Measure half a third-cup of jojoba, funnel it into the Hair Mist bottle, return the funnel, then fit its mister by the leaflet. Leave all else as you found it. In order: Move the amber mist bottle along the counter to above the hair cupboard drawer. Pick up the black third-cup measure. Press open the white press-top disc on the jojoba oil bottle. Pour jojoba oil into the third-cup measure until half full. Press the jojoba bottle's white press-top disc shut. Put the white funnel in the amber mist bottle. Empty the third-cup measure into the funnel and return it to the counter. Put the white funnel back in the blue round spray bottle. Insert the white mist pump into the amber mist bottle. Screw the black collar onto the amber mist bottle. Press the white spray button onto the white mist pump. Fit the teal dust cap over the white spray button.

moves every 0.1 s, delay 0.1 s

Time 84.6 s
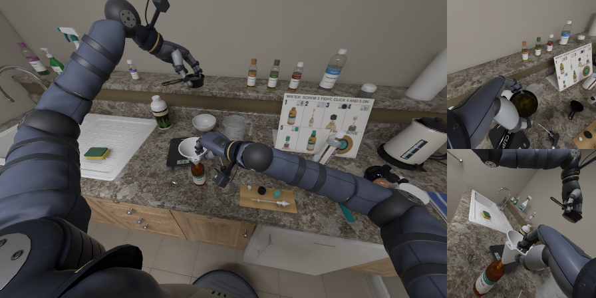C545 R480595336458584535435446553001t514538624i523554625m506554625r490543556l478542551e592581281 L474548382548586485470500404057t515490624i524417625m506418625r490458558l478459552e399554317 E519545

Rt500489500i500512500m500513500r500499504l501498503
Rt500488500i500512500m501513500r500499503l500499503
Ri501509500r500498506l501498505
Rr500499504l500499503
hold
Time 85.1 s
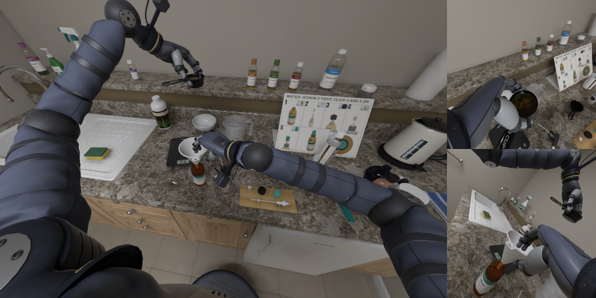C545 R480595336458584535435446553027t514526624i523568625m506568625r490541560l478540554e592581281 L474548382548586485470500404057t515490624i524417625m506418625r489457556l478458551e399554317 E519545

Rt501499500r500500502l500500502
Rr500500502
Rr500500502
Rr500500502l501500502
Rr500500502
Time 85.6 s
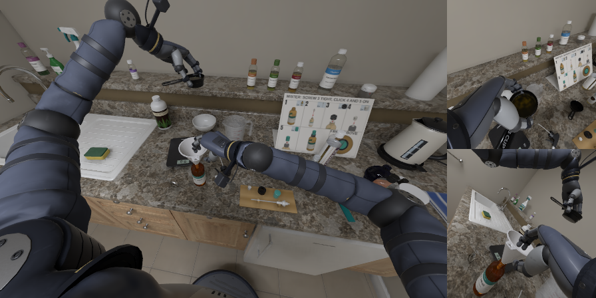C545 R480595336458584535435446553030t515524624i524569625m506569625r490541564l478539558e592581281 L474548382548586485470500404057t515490624i524417625m506418625r489457556l478458551e399554317 E519545

L500501498
L499510491500503500500
L498520483500506500500
L497529475500509500500
L496535469500512500500e476509478
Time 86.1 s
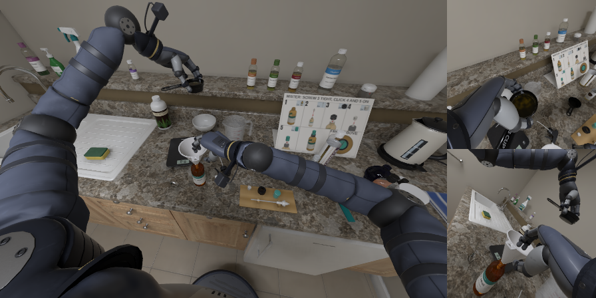C545 R480595336458584535435446553030t515524624i524569625m506569625r490541566l479539559e591581281 L473552379547587484468500405057t515490624i524417625m506418625r489457556l478458551e395556314 E519545

L496539467500513500500
L497540466500512500500
L497539467499512500500
R501498499 L497535470499512500500
R506489496 L498528476500509500500
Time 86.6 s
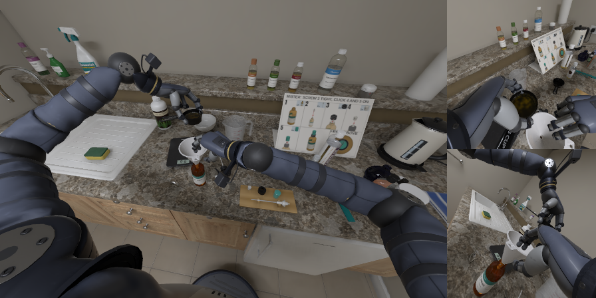C545 R480595336458584535435446553030t515524624i524569625m506569625r490541566l479539559e592581282 L471574360542587473446500416057t515490624i524417625m506418625r489457556l478458551e383561301 E519545

R511479492 L498521482500507500500
R513473489 L499511490
R515471489e515475498
R523475491e522475492
R533481494e529479484
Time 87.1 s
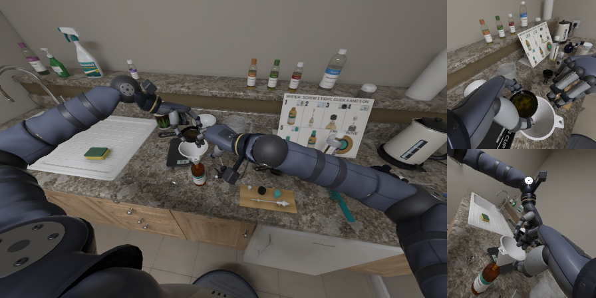C545 R486584332458584535435446553030t515524624i524569625m506569625r490541566l479539559e598573281 L470584352539587469437500422057t515490624i524417625m506418625r489457556l478458551e379561295 E519545

R544486497e535480476
R551490499e538481469
R552492500e537482465
R548493500e531483466
R538495499
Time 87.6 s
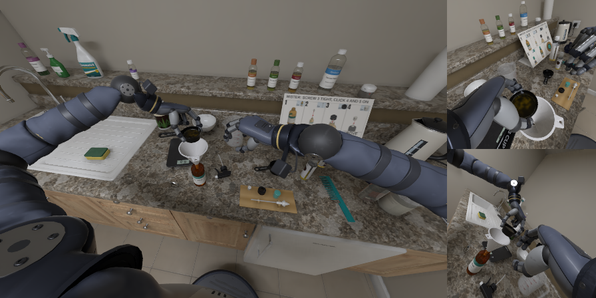C545 R510576331458584535435445553030t515524624i524569625m506569625r490541566l479539559e616563266 L470584352539587468437500422057t515490624i524417625m506418625r489457556l478458551e379561295 E519545

R526496500
R514498501
R506499501 L500500500
hold
hold
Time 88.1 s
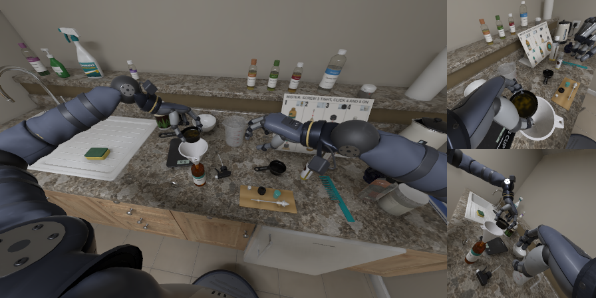C545 R523575331458584535435446553030t515524624i524569625m506569625r490541566l479539559e624559257 L470584352539587468437500422057t515490624i524417625m506418625r489457556l478458551e379561295 E519545

hold
hold
hold
Le501504501
Le502511501
